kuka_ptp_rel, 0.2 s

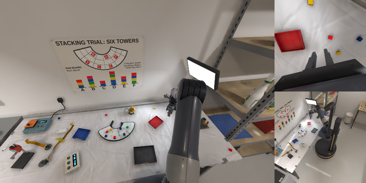R joints 23 57 67 1 56 -65, 569 -212 64, 1 1 -100, 66 -75 0, 28. Torso joints 470. Base. Head -8 38. Camera 27 141 758, 78 -11 -62, -14 -99 0

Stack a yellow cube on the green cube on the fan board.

PTP_REL {A1 3.64, A2 3.54, A3 -6.39, A4 -0.24, A5 2.97, A6 -4.77}
